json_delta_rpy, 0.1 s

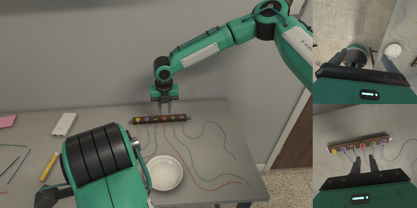R 515 -625 96, 0 0 -100, -100 0 0, 26. L 616 -119 295, 0 0 -100, 0 -100 0, 110. Camera 540 36 722, 1 -75 -66, -100 4 -6

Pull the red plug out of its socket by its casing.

{"right": {"position": {"x": 0.3, "y": -1.4, "z": -11.3}}}
